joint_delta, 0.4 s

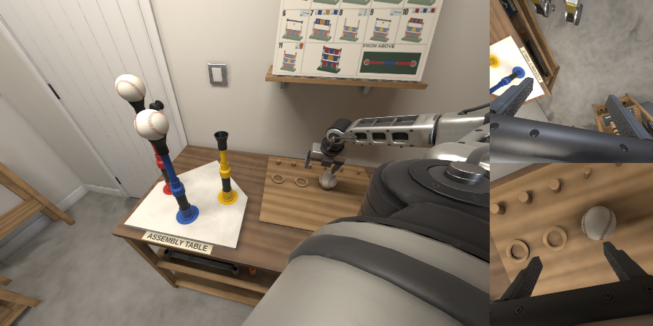R joints 80 109 -105 102 -109 55 62, 257 -618 145, 15 -26 -95, -87 -48 0, 93. L joints 160 40 -112 100 -35 107 -122, 292 178 570, 0 0 -100, 0 100 0, 110. Torso joints 483. Base. Head -43 40. Camera 102 -58 586, 56 -52 -64, -68 -73 0

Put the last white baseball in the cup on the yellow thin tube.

R513480429354559430454500 L500500500499500500500500 B500500500 E500500
